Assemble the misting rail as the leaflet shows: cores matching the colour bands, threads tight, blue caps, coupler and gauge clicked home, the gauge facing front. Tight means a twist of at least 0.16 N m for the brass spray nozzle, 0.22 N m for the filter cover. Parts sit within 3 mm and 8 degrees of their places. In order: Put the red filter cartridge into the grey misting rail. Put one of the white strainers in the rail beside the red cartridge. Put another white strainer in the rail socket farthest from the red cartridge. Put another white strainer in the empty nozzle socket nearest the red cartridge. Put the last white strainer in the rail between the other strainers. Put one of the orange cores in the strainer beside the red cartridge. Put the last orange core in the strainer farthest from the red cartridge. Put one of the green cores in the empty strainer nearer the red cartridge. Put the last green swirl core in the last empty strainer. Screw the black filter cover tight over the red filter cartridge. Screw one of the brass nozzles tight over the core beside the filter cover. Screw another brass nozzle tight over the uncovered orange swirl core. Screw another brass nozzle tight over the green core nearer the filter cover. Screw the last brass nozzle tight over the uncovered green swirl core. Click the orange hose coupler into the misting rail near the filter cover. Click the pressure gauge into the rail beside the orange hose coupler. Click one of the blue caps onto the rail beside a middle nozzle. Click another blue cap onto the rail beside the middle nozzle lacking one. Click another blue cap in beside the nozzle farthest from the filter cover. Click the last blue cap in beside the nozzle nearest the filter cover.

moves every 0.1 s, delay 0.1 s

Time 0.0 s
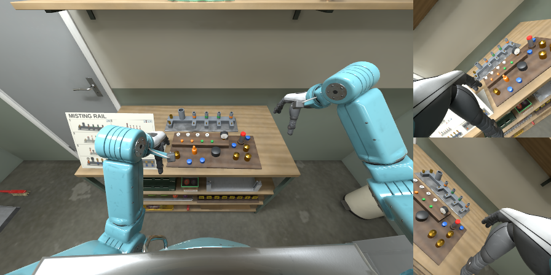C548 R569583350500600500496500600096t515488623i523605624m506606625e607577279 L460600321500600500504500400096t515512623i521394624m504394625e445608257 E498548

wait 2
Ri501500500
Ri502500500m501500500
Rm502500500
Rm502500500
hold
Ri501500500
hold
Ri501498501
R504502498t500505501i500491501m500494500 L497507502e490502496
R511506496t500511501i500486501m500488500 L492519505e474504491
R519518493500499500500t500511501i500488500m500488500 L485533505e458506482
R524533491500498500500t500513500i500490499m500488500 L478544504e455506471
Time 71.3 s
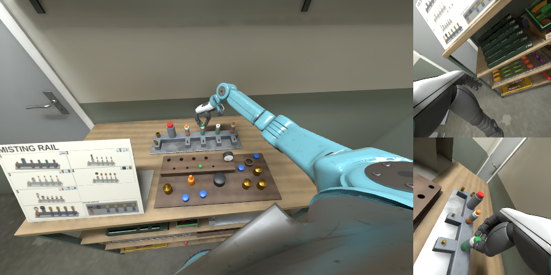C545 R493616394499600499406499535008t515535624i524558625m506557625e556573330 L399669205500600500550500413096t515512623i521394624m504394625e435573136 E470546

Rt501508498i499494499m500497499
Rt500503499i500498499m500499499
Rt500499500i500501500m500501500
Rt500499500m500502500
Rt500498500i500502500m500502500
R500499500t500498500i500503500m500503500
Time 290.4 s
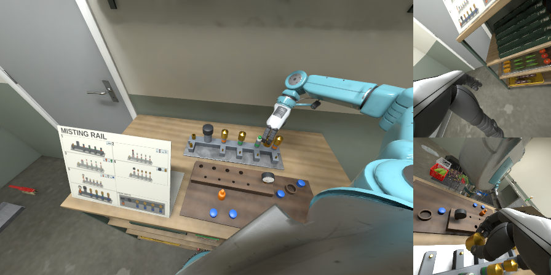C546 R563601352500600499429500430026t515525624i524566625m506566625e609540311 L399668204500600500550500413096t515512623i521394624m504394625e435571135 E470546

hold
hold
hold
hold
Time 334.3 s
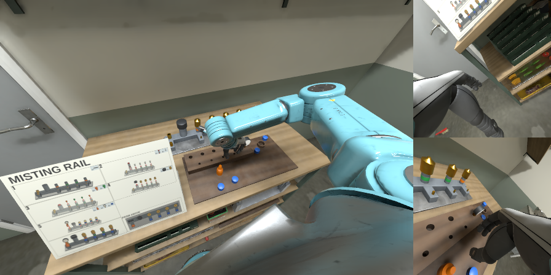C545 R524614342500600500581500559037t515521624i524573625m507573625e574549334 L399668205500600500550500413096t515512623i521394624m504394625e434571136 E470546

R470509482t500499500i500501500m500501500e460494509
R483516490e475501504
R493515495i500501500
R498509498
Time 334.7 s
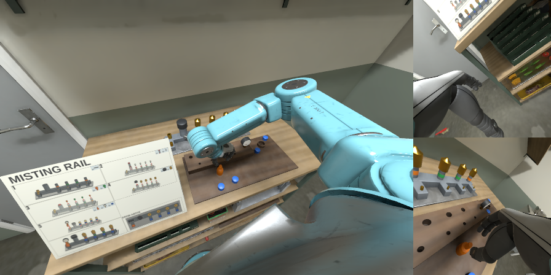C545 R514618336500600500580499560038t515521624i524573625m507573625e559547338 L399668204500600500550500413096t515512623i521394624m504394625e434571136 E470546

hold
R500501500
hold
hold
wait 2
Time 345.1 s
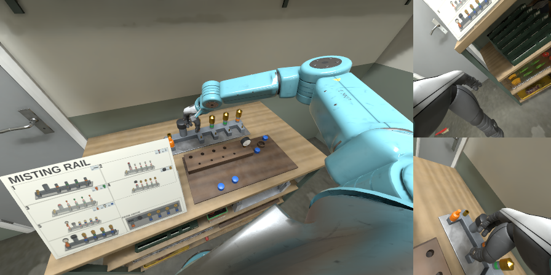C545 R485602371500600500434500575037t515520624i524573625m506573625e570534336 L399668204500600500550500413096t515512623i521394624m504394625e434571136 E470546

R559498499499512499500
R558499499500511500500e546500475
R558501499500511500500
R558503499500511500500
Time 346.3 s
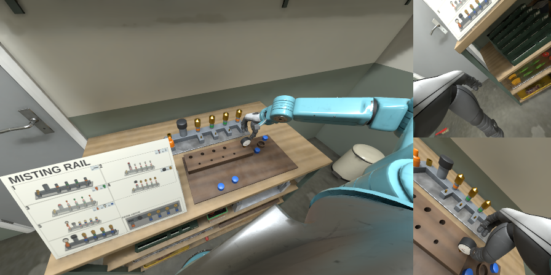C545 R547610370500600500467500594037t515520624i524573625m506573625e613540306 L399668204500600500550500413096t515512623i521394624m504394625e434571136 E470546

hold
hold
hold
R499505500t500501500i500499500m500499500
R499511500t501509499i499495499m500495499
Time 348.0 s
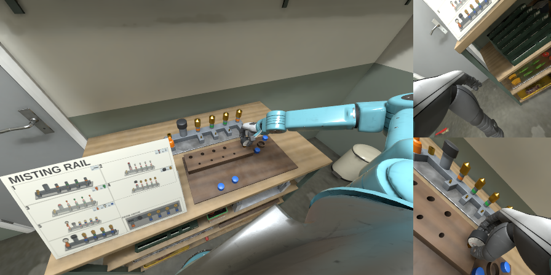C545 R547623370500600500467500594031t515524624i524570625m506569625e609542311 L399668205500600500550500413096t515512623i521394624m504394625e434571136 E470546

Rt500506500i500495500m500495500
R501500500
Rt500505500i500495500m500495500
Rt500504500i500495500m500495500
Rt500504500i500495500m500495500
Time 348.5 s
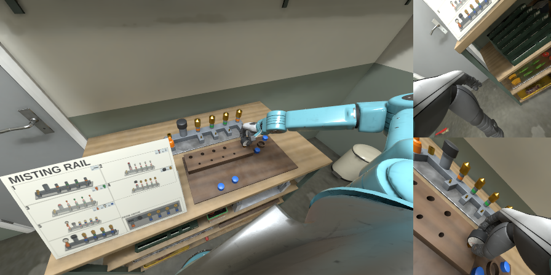C545 R547623370500600500467500594020t515529624i524565625m506564625e609542310 L399668205500600500550500413096t515512623i521394624m504394625e434571136 E470546

Rt500499500i500495500m500499500
Rt501508498i499497499m500497499
R500500499t502518494i498493497m499493496
R500492499t503528489i498490495m499489494
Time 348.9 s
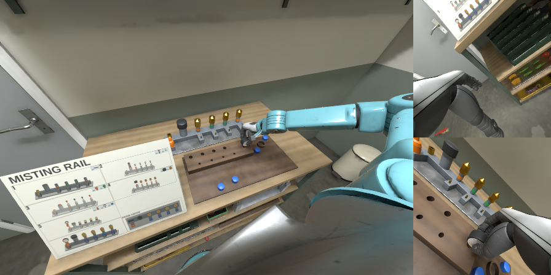C545 R547623370500600500467500594017t515529625i524561626m507562626e609542310 L399668205500600500550500413096t515512623i521394624m504394625e434571136 E470546

R499481500t503526490i498488496
R491472502i498487496m500488495
R481467503t502524491
R468466505
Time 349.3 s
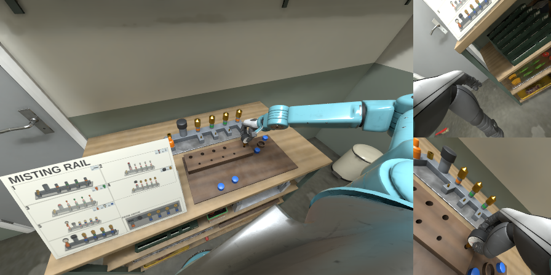C545 R546617370500600500467500594014t515533624i524562625m506562625e610541309 L399668205500600500550500413096t515512623i521394624m504394625e434571136 E470546

R459468507499501500500e478491526
R453470508e472487530
R451473508e466485531
R450476507
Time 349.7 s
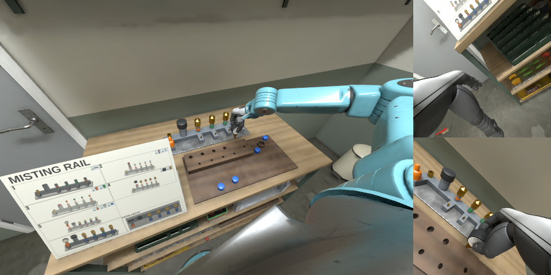C545 R533605372500600500468500595014t515532624i524562625m507561625e602537318 L399668205500600500550500413096t515512623i521394624m504394625e434571136 E470546

R449478508
R448480509
R447483509
R447485508501501500500e452488519
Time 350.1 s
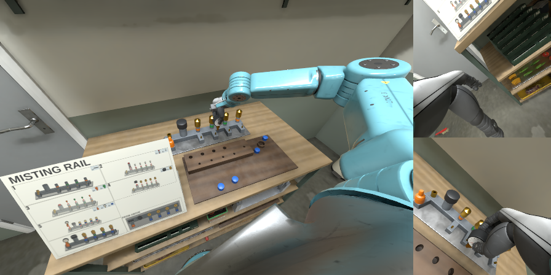C545 R508594376500600499468501595014t515532624i524562625m507561625e585532330 L399668205500600500550500413096t515512623i521394624m504394625e434571136 E470546

R446487508e448490516
R446489508e448493512
R445493508e448496508
R445498508e445501505
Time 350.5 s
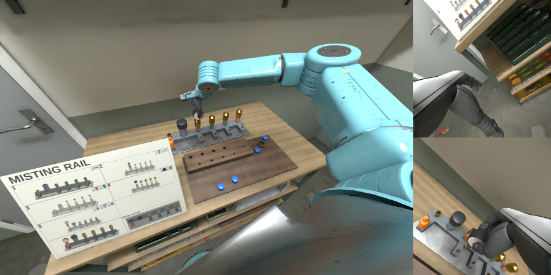C545 R486588379501600500469500595014t515532624i524562625m507561625e564528337 L399668205500600500550500413096t515512623i521394624m504394625e434571136 E470546

R445502509e444504501
R447511509e444509497
R450519508501501501500
R458530507
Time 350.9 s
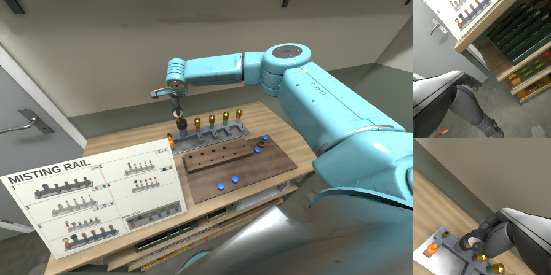C545 R463589382501600499469501595014t515532624i524561625m507561625e540530337 L399668204500600500550500413096t515512623i521394624m504394625e434571136 E470546

R467540506
R480541504
R491535502
R499523502
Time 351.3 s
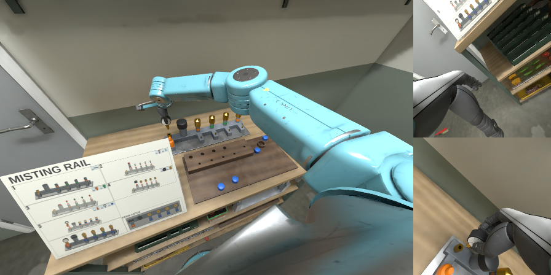C545 R448604384500600499470501595014t515532624i524561625m507561625e522540333 L399668204500600500550500413096t515512623i521394624m504394625e435571136 E470546

R500513501
R501505501
hold
hold
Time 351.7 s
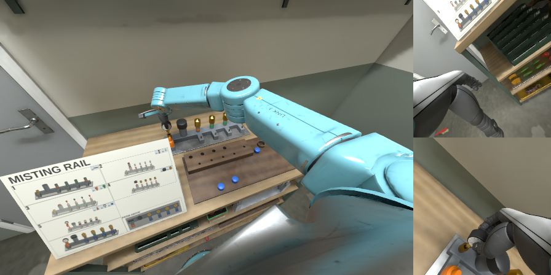C545 R448611385500600500470500595014t515532624i524561625m507561625e520545332 L399668204500600500550500413096t515512623i521394624m504394625e434571136 E470546

R500503500500498501500
R500506500500496502500
R500509499
R500509500
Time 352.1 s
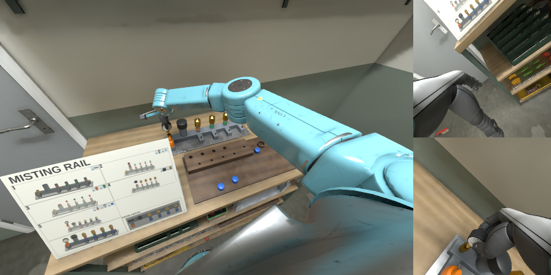C545 R448612385499600500467499594014t515532624i524561625m507561625e521545332 L399668205500600500550500413096t515512623i521394624m504394625e434571136 E470546

R500506500
hold
hold
hold
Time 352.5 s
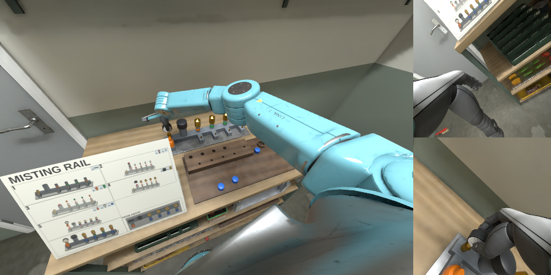C545 R448614385498600500466499594014t515532624i524561625m507561625e521547332 L399668204500600500550500413096t515512623i521394624m504394625e434571136 E470546

R500504500
R500509500500499500500
hold
R500503499
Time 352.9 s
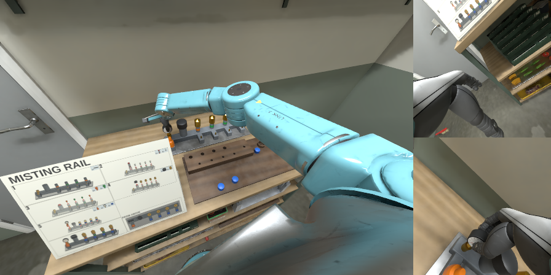C545 R448616385498600500466499594014t515532624i524561625m507561625e521548332 L399668205500600500550500413096t515512623i521394624m504394625e434571136 E470546

R500505500e497499499
R500509500
R500512499
R500515499
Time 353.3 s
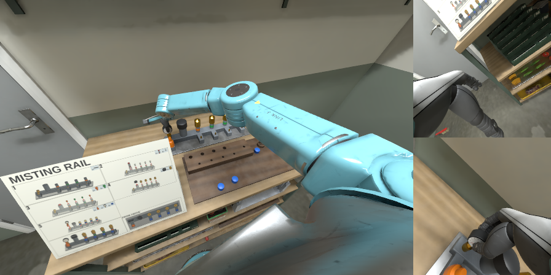C545 R447617385498600501466499594014t515532624i524561625m507561625e520548332 L399668205500600500550500413096t515512623i521394624m504394625e434571136 E470546

R500515499
R500514499
R500511499
R500506499
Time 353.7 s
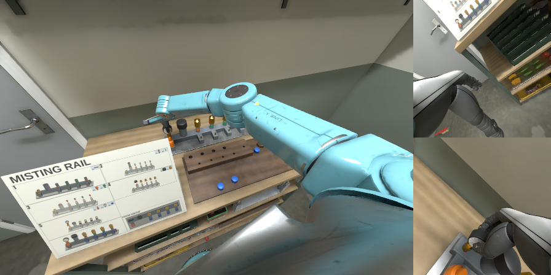C545 R447617386498600501466498594014t514532624i523561625m507561624e520548332 L399668205500600500550500413096t515512623i521394624m504394625e434572136 E470546

R500502499
R500499499
R500497499500500500500
R500496499
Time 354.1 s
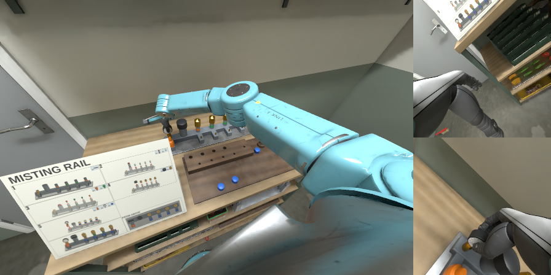C545 R448617385498600500466499594014t515532624i524561625m507561625e521548332 L399668204500600500550500413096t515512623i521394624m504394625e434571136 E470546

hold
hold
R499498500t501513496i499494498m499494497
R499500500t499500500i500499500m500499500
Rt500499500i500501500m500501500
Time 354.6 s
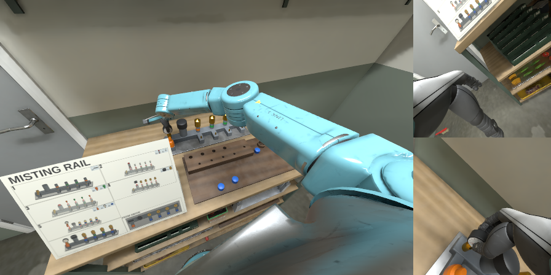C545 R448617385498600501466499594015t515531624i524561625m507562625e521548332 L399668204500600500550500413096t515512623i521394624m504394625e434571136 E470546

R500499499t500499500i500502500m500502500
R500490499t500499500i500502500m500502500
R501479500t500498500i500503500m500503500
R503473500t501492500i500508500m500508500
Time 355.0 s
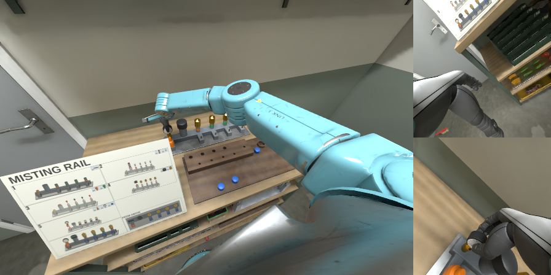C545 R447614385498600501466499594020t514529624i524564626m507564625e521547332 L399668204500600500550500413096t515512623i521394624m504394625e434571136 E470546

R507474499
R521477497e527480510
R537482494e542480513
R550489493e553485512
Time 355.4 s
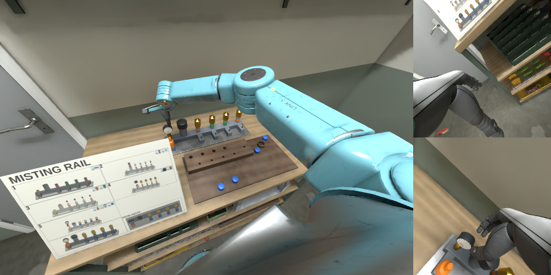C545 R451604384498600501466498594034t515522624i524571626m507571625e528540335 L399668205500600500550500413096t515512623i521394624m504394625e434571136 E470546

R556495492e557490508
R558499491499499499500e558492503
R558502491e557495498
R558504491e555499494
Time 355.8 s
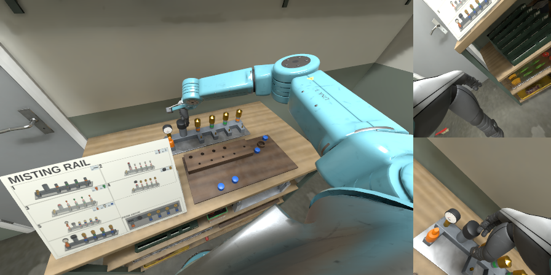C545 R476601380498600501465498594035t515522624i524572626m507572625e552534338 L399668204500600500550500413096t515512623i521394624m504394625e434571136 E470546

R557505491e553500490
R557507491
R556507491
R556509491499499499500
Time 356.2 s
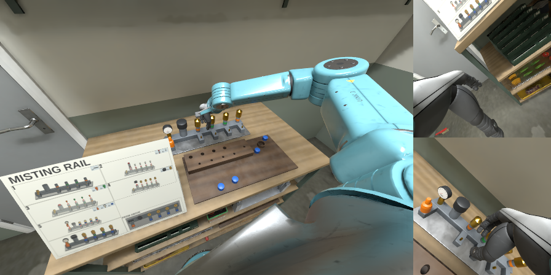C545 R500603377498600501465498594035t515522624i524572626m507572625e575534334 L399668204500600500550500413096t515512623i521394624m504394625e434571136 E470546

R556509492
R556511492
R556512491
R555514491
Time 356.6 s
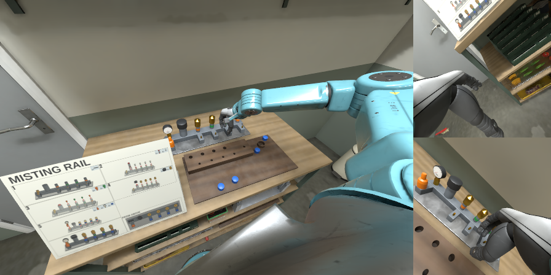C545 R524607373499600501464499593035t515522624i524572626m507572625e596537324 L399668205500600500550500413096t515512623i521394624m504394625e434571136 E470546

R554515492500499499500
R553518492
R553520492
R551525493
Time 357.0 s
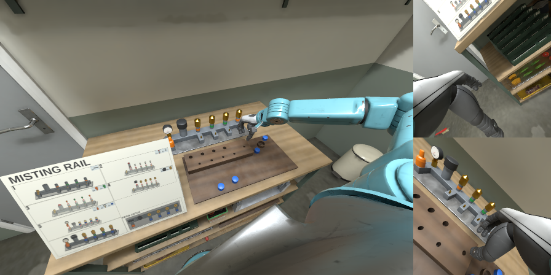C545 R547614370500600501463499593035t515522624i524572626m507572625e611540309 L399668205500600500550500413096t515512623i521394624m504394625e434571136 E470546

R546529493499500500500
R533530495
R519527497
R508519499
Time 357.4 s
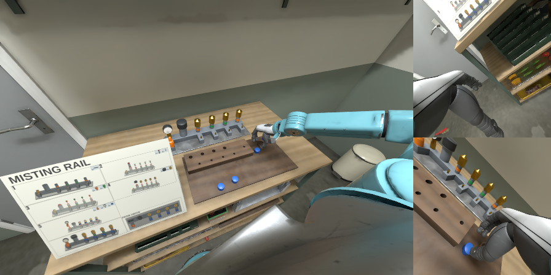C545 R563626368500600500463500593035t515522624i524572626m507572625e617541300 L399668205500600500550500413096t515512623i521394624m504394625e434571136 E470546

R502510500
R500504500
hold
hold
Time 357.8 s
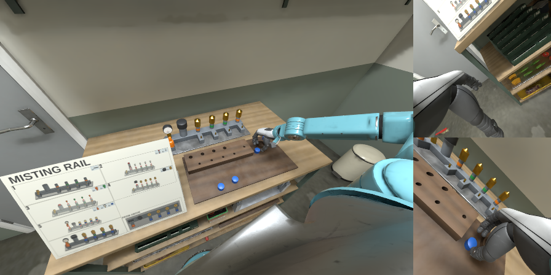C545 R565630367500600500463500593035t515522624i524572626m507572625e616542301 L399668205500600500550500413096t515512623i521394624m504394625e434571136 E470546

hold
R500505500
R499511500
R499516500
R500516500
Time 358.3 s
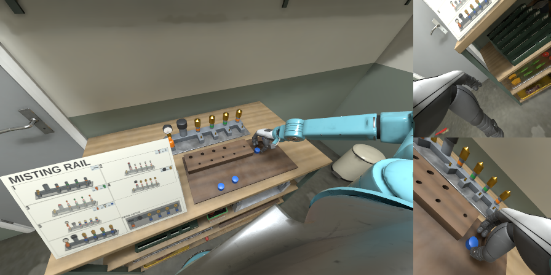C545 R564632367500600500463500593035t515522624i524572626m507572625e615542302 L399668205500600500550500413096t515512623i521394624m504394625e434571136 E470546

R501513500
R500508500
hold
R500501500
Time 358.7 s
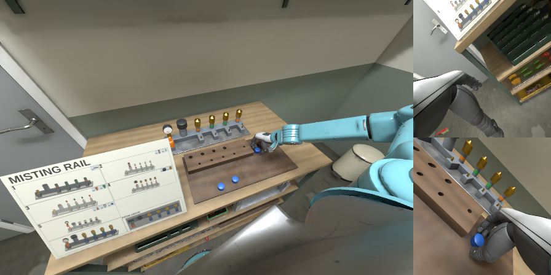C545 R564637367500600500463500593035t515522624i524572626m507572625e613543305 L399668205500600500550500413096t515512623i521394624m504394625e434571136 E470546

hold
hold
Rt500504500i500496500m499497500
R500500500500499500500t500506500i500494500m499495500
Ri500494500m500495500
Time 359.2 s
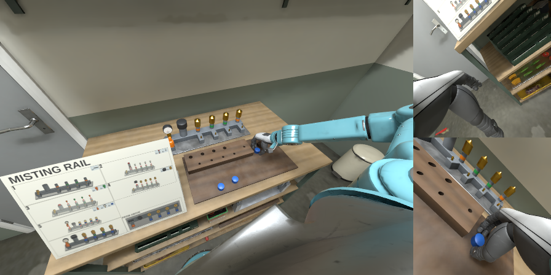C545 R564637367500600500463500593032t515523624i524570626m507571625e613543305 L399668205500600500550500413096t515512623i521394624m504394625e434571136 E470546

Rt500505500i500494500m500495500
Rt500504500i500494500m500495500
Rt500499500i500498500m500495500
Rt500499500m500494500
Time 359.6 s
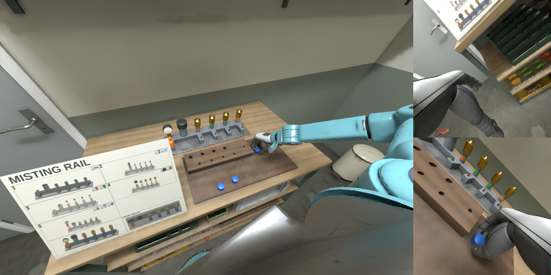C545 R564637367500600500462500593022t515527625i524564626m506565626e613543305 L399668205500600500550500413096t515512623i521394624m504394625e434571136 E470546

R500499500500501500500t501507498i499495498m500498498
R499487500500504500500t501514497i499493498m500497498
R497473502500508500500t501513497m500499498
R490460509500515500500t501512497m500497499
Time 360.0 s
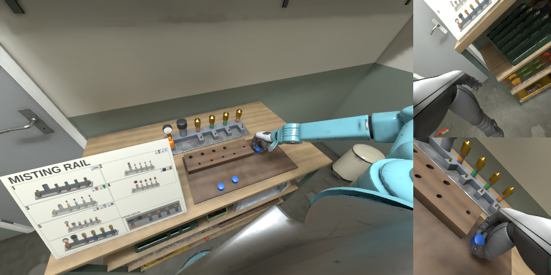C546 R564634367500600500466500594020t515528624i524563626m506563625e614542304 L399668204500600500550500413096t515512623i521394624m504394625e434571136 E470546

R482455517500522500500t501512497i499493498m500496498
R472461527500528499500i499492498m500495498
R465472534500532499500t502513497i499491498m500494498
R460484539500533500500t502515496i498491497
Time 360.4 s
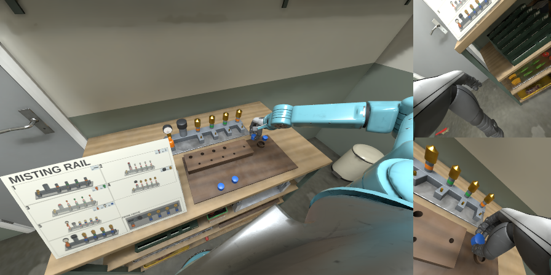C545 R555617376500600500499500600020t515529624i524563626m507564625e612541307 L399668205500600500550500413096t515512623i521394624m504394625e434571136 E470546

R458494540500533500500t502516496i498491497m499494498
R458505540500531499500e430503549
R460513538501527499500e429506539
R468519529501520500500
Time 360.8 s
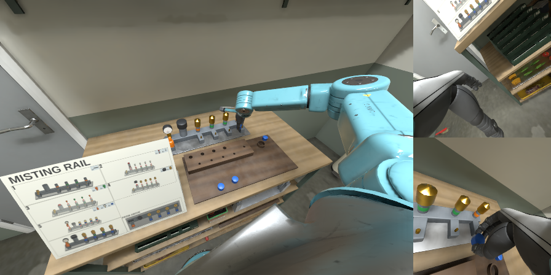C545 R538616392500600499544501590019t515529624i524563626m506563625e588542329 L399668205500600500550500413096t515512623i521394624m504394625e434571136 E470546

R479522519501513500500
R491517510
R497510503501502500500
hold
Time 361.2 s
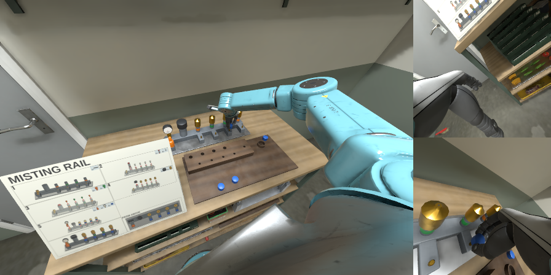C545 R531623399500600500558500581019t515529624i524563626m506563625e569546336 L399668204500600500550500413096t515512623i521394624m504394625e434571135 E470546

R500501500
hold
hold
R500503500500500498500
R499505500499500497500
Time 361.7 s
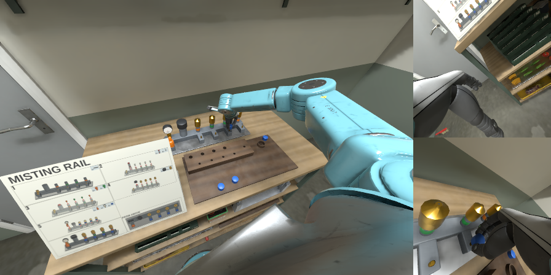C545 R531624399500600500559500581019t515529624i524563626m506563625e569547336 L399668204500600500550500413096t515512623i521394624m504394625e434571136 E470546

R499508500
R500509501500500499500
R500506500
hold
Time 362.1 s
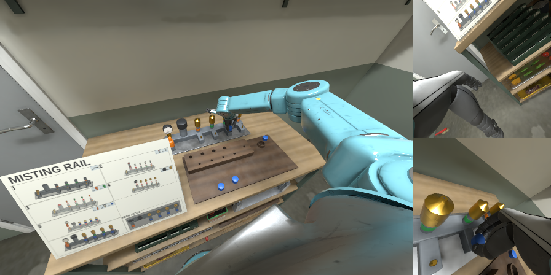C545 R531627399503600500558499581019t515529624i524563626m506563625e566548336 L399668204500600500550500413096t515512623i521394624m504394625e434571136 E470546

R500500500
hold
R500501500t503518494i498488496m500493497
R500504500t503521493i498487496m500491497
R500507500
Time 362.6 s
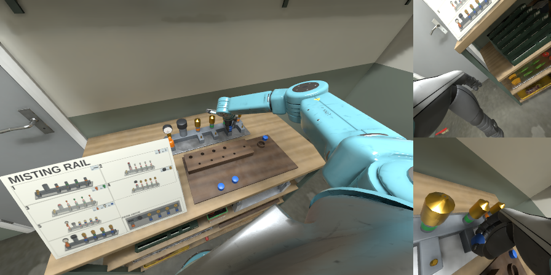C545 R531627399503600500558499581019t515529624i524563626m506563625e566549336 L399668204500600500550500413096t515512623i521394624m504394625e434571136 E470546

R500506500
Rt503521493m500491496
R500505500
R500509500
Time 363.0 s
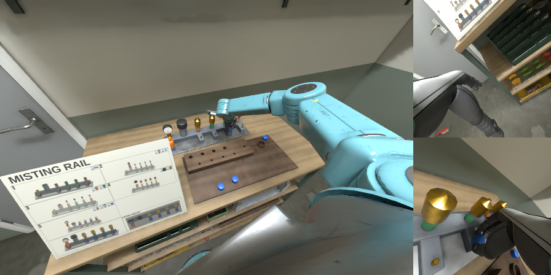C545 R531629399503600500558499581018t515530624i525563626m506563625e565550336 L399668205500600500550500413096t515512623i521394624m504394625e434571136 E470546

R500509500
hold
R501503500
R501498500
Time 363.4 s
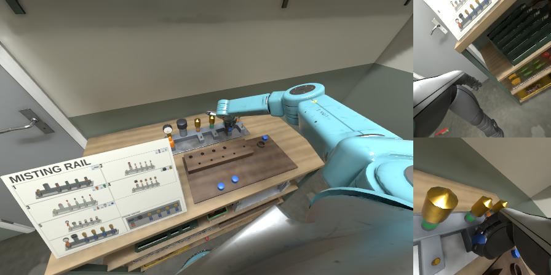C545 R531630400503600500559498581018t515529624i525562626m506563625e565550337 L399668205500600500550500413096t515512623i521394624m504394625e434571136 E470546

R500496500
R500495500
Rt503519494m500493497
Rt503522492i497487495m500491496
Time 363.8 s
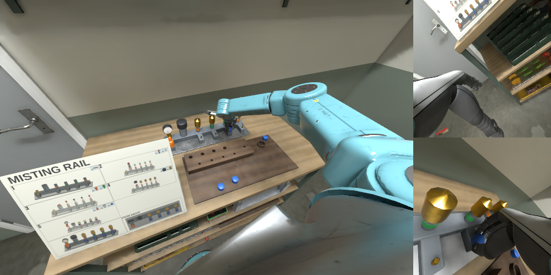C546 R531629399503600499558499581018t515529624i525562626m506563625e566550336 L399668204500600500550500413096t515512623i521394624m504394625e434571135 E470546

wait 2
R500498500t501511497i498493498m500496498
R500500500500499500500t500499500i500500501m499500500
R500500500i500501500m500501500
R500498500500500500500t500499500i500502500m500502500
R500490500t500499500i500502499m500502500e501492501
